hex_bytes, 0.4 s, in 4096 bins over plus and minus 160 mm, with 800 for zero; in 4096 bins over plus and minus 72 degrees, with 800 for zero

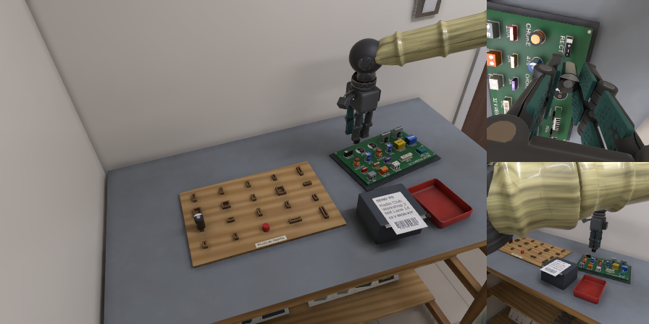R 272 665 874, 0 100 1, -31 0 95, 22. Base. Camera 766, -6 65 75, 100 9 0

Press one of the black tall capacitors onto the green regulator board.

7067F794780080A76CE23800800800
